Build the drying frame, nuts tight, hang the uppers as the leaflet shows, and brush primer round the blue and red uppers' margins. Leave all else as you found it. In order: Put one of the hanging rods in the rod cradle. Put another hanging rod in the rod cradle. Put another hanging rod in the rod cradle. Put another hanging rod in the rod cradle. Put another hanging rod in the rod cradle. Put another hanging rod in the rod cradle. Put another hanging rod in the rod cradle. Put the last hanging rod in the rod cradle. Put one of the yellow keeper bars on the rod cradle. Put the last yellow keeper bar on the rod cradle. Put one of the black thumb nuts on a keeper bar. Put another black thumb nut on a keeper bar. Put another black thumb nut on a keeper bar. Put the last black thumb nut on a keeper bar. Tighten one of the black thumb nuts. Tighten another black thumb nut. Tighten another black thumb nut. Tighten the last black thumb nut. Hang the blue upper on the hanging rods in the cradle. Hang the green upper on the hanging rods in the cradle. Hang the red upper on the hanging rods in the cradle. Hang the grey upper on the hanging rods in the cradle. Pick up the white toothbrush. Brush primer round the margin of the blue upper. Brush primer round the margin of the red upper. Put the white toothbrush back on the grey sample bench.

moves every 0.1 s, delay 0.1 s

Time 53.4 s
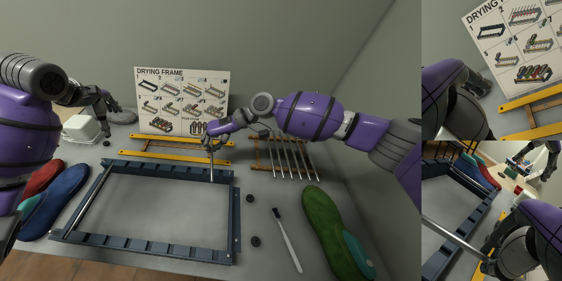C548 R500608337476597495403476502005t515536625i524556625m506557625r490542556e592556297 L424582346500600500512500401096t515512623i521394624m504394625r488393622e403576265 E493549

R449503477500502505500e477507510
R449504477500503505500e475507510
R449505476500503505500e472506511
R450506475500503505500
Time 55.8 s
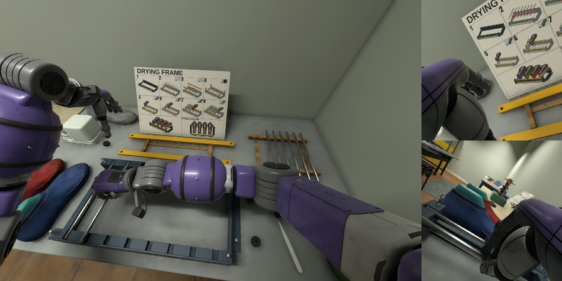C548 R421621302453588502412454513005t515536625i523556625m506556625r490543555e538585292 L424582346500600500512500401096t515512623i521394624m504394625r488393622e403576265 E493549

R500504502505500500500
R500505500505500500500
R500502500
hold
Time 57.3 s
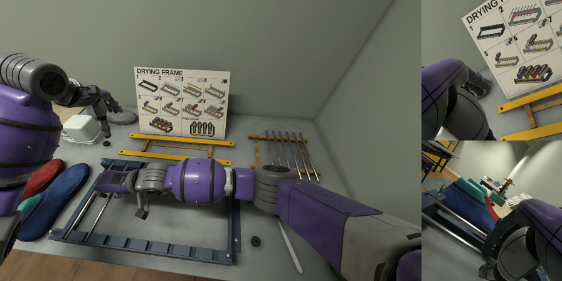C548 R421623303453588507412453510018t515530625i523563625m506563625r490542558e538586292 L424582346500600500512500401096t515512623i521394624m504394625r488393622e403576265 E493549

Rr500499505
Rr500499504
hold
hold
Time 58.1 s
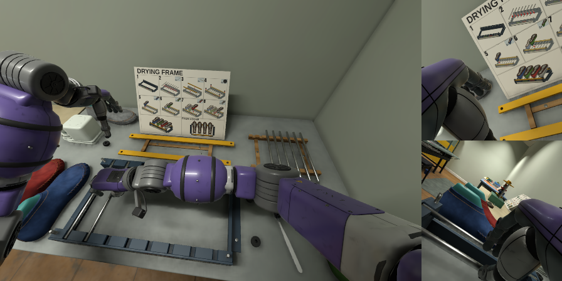C548 R421618303454588507412453510020t515529625i523564625m506564625r490540566e538585292 L424582346500600500512500401096t515512623i521394624m504394625r488393622e403576265 E493549

R531476515499500494500
R541487519499500492500
R546495521499500490500e535473519
R549497523498500489500
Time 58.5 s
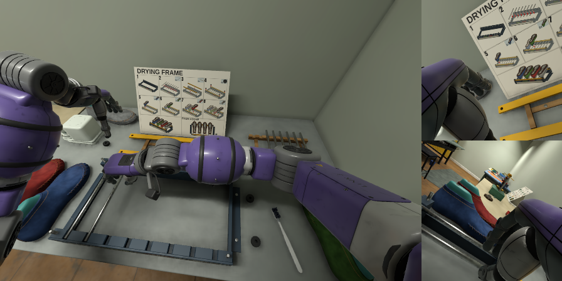C548 R436609310462592507408462511020t515529625i523564625m506564625r490540566e548578299 L424582346500600500512500401096t515512623i521394624m504394625r488393622e403576264 E493549

R550496524498500490500
R549497523498500490500
R548498522498500490500
R548500521499499490500
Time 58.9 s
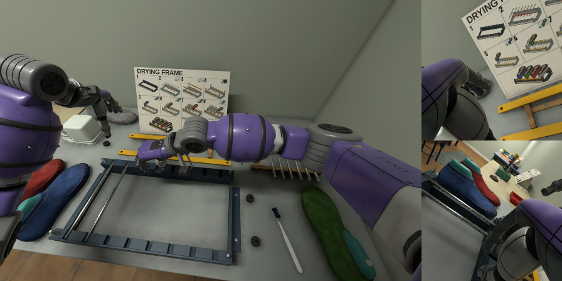C548 R458608320477597504404476512020t515529625i523564625m506564625r490540566e564566305 L424582346500600500512500401096t515512623i521394624m504394625r488393622e403576264 E493549

R548501520499499491500
R550502520499500492500
R551504520498500492500e530485494
R551506519499500492500e528486493
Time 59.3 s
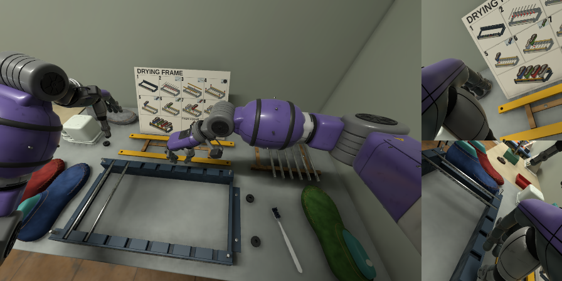C548 R479609328489599503401489511020t515529625i523564625m506564625r490540566e577559304 L424582346500600500512500401096t515512623i521394624m504394625r488393622e403576264 E493549

R550508518499500493500e526490490
R549508516499500494500e524493489
R550509516499500494500e523494488
R551510517499500494500e521495488
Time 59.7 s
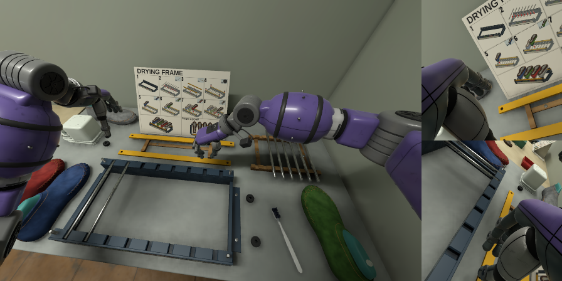C548 R501612335498600501401498511020t515529625i523564625m506564625r490540566e589554300 L424582346500600500512500401096t515512623i521394624m504394625r488393622e403576264 E493549

R551509517499500494500e518494488
R550510516499500494500
R551510517499500493500
R551510516499500493500
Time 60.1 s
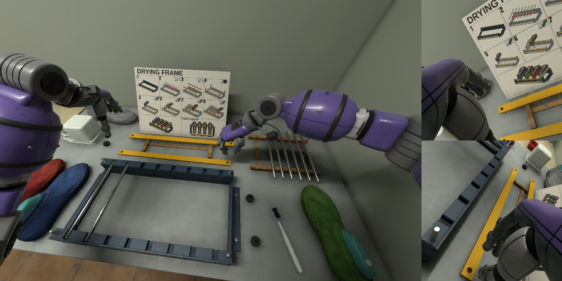C548 R524616342507600500401507511020t515529625i523564625m506564625r490540566e597552295 L424582346500600500512500401096t515512623i521394624m504394625r488393622e403576265 E493549

R549509516499500494500
R550509516499500494500
R550509516499500494500e506496497
R551510516500500494500e504496499
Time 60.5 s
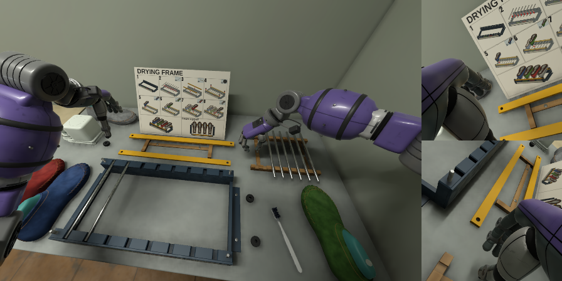C548 R546620349516599498402516511020t515529625i523564625m506564625r490540566e601552291 L424582346500600500512500401096t515512623i521394624m504394625r488393622e403576264 E493549

R546509515500500494500
R540507513500500494500
R526505509499500496500
R512502504
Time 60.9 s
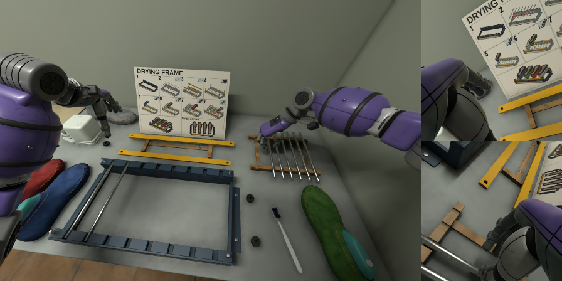C548 R565623354523597498403523511020t515529625i523564625m506564625r490540566e602550291 L424582346500600500512500401096t515512623i521394624m504394625r488393622e403576265 E493549

R502501501
R500500500
hold
R499506500
R499517501
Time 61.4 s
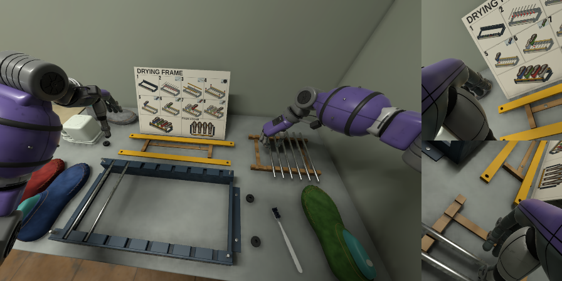C548 R566624355524597497404524511020t515529625i523564625m506564625r490540566e602551291 L424582346500600500512500401096t515512623i521394624m504394625r488393622e403576265 E493549

R499522501
R500519501
R500512501
R500505500
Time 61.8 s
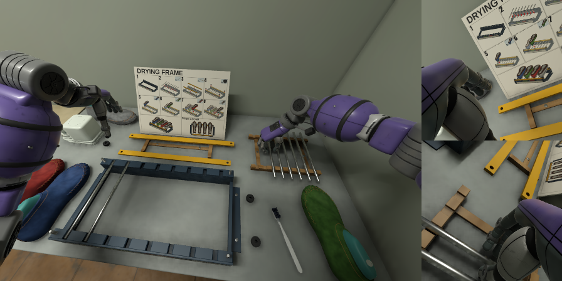C548 R566632355524597497404524511020t515529625i523564625m506564625r490540566e599554292 L424582346500600500512500401096t515512623i521394624m504394625r488393622e403576264 E493549

hold
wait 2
Rt500507499i500495500m500495500
hold
Rm500495500
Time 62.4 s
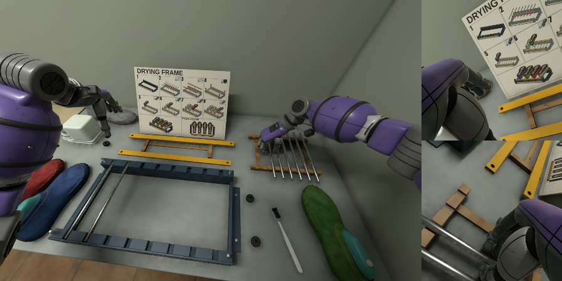C548 R566632355524597497404524511019t515530625i523563625m506564625r490540566e599555292 L424582346500600500512500401096t515512623i521394624m504394625r488393622e403576265 E493549

Rt500504500i500495500m500495500
Rt500503500i500495500m500495500
Rt500498500i500495500m500495500
R500501500t500503499i500499499m500499499
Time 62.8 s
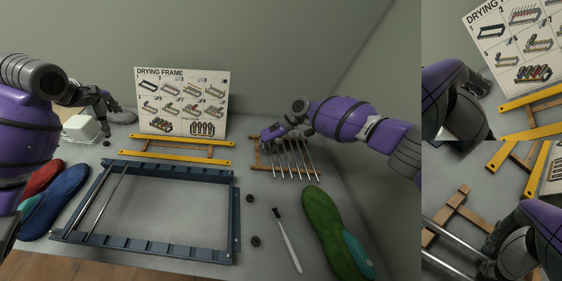C548 R566632355524597497404524511007t515535625i524557626m506558626r490540566e599555292 L424582346500600500512500401096t515512623i521394624m504394625r488393622e403576265 E493549

Rt501510497i499498499m500498498r500500498
Rt502517495i499496498m500496497r500500497
Ri499495498
Ri499493497m500493497r500500497
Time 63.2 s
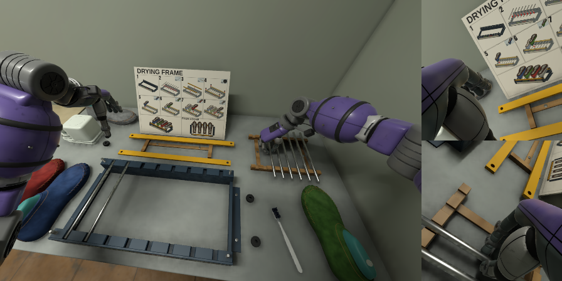C548 R566633355524597497404524511005t515536624i523557626m506557625r490540564e599555292 L424582346500600500512500401096t515512623i521394624m504394625r488393622e403576265 E493549

Rr500500497
R498493499
R496480498r500500497
R486472493501500502500e512485495
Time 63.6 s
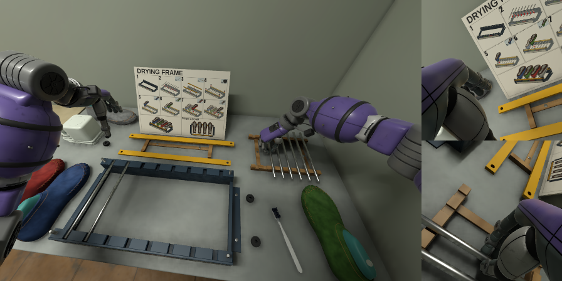C548 R566632355524597497404524511005t515537624i524557625m507557625r490540561e599555292 L424582346500600500512500401096t515512623i521394624m504394625r488393622e403576264 E493549

R472474485501501505500e512487493
R462479478500501506500r500501498e510493492
R457482476500500507500e507496494
R455485474499500508500e505498496
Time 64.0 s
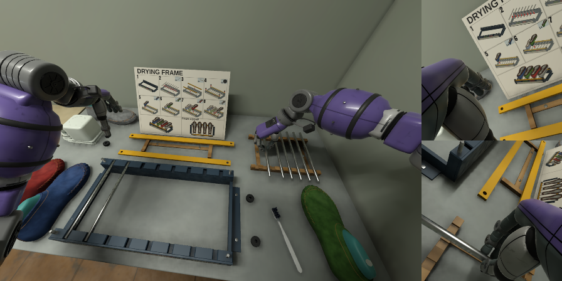C548 R555621350519598498403519512005t515537624i524556625m507557625r490541558e604550289 L424582346500600500512500401096t515512623i521394624m504394625r488393622e403576265 E493549

R457484475499500508500r500501499
R456485475500500507500
R455487476500500507500
R454489477500500507500i499494498r500501499
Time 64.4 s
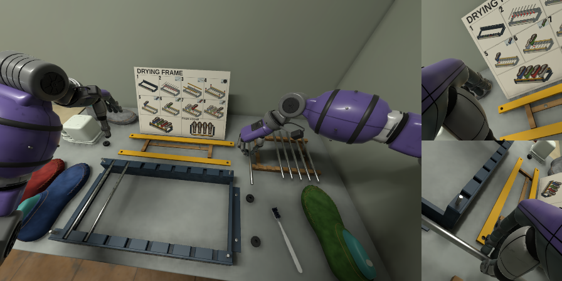C548 R535615339509600498401509512005t515537624i524556625m507557625r490542557e605549288 L424582346500600500512500401096t515512623i521394624m504394625r488393622e403576265 E493549

R452491477500500507500e490503509
R452493478500500506500e487504512
R451495479500500506500e483507513
R451498480500500505500e479510514
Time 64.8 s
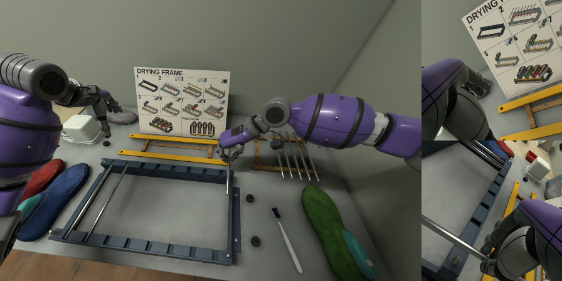C548 R515611329499600498401500512005t515537624i524557625m507557625r490543556e601551291 L424582346500600500512500401096t515512623i521394624m504394625r488393622e403576265 E493549

R450500481500500505500e475511515
R450503481499500505500e472513516
R450502481500500505500
R450502481500500504500
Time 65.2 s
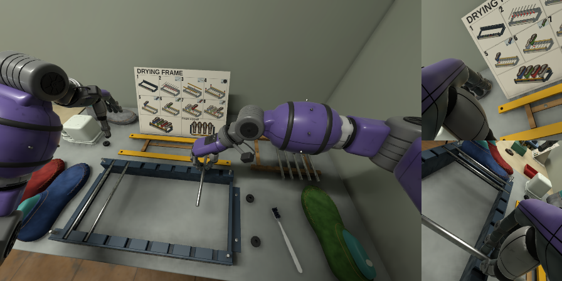C548 R493611321492600498401493512005t515537624i524557625m507557625r490543556e591556298 L424582346500600500512500401096t515512623i521394624m504394625r488393622e403576265 E493549

R451501482500500504500
R450502482500500505500
R450502482501500505500
R451503482501501504500
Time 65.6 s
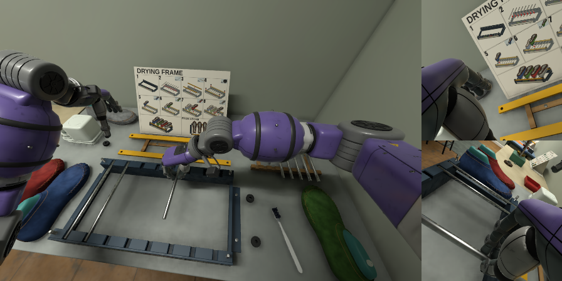C548 R471612313486599497402487512005t516537624i524557625m507557625r490543556e575563303 L424582346500600500512500401096t515512623i521394624m504394625r488393622e403576265 E493549

R450503482500501504500e458515502
R451503482500500505500e458513499
R450502482500500505500
R457505484500500504500
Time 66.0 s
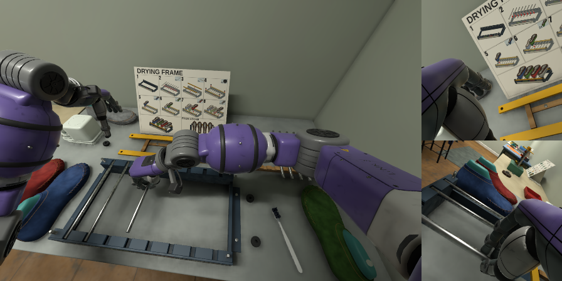C548 R450613305480598498403480512005t516537624i524557625m507557625r490543556e557570304 L424582346500600500512500401096t515512623i521394624m504394625r488393622e403576265 E493549

R468510488501500503500
R481510493
R493505498500500501500
hold
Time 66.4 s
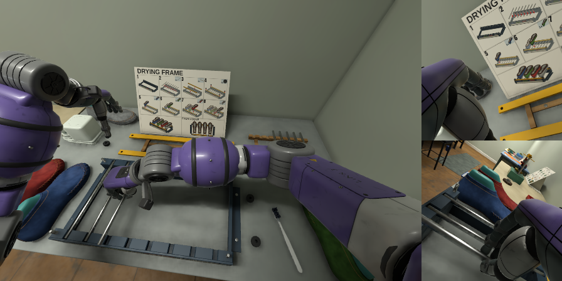C548 R435617300476597498404477512005t516537624i524557625m507557625r490543556e544575301 L424582346500600500512500401096t515512623i521394624m504394625r488393622e403576265 E493549

hold
hold
R500507500501500501500
R501514500
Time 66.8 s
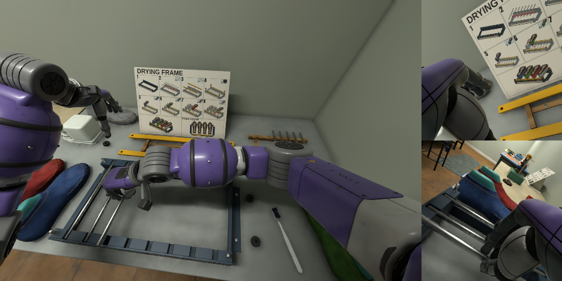C548 R435617300476597498404476512005t516537624i524557625m507557625r490543556e544575301 L424582346500600500512500401096t515512623i521394624m504394625r488393622e403576265 E493549

R502512503
R501504506
R501504504503500499500
R500506500505500499500
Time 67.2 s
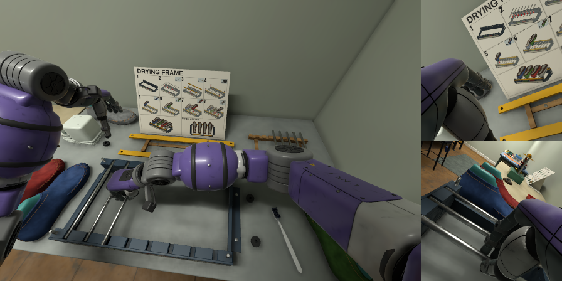C548 R435621301475597499404475512005t516537624i524557625m507556625r490543556e545577300 L424582346500600500512500401096t515512623i521394624m504394625r488393622e403576265 E493549

R500504499504500500500
hold
hold
R500502500t501511496i499496499m499495498
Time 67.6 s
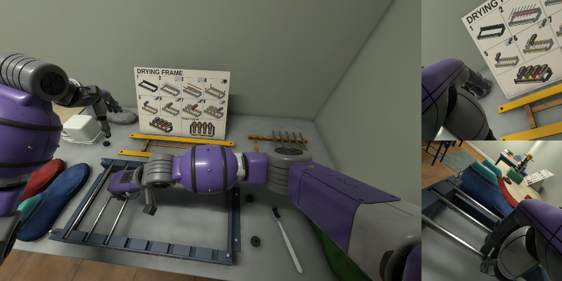C548 R435623302475597504404475511005t516537624i524556625m507556625r490543556e545578299 L424582346500600500512500401096t515512623i521394624m504394625r488393622e403576265 E493549

Rt500504499i500499500m500498500
Rt500499500i500501500m500501500
R500501500500500499500t500499500i500501500m500501500
Rt500498500i500502500m500502500
Rt500498500i500502500m500502500
Rt500494500i500506500m500506500r500499502
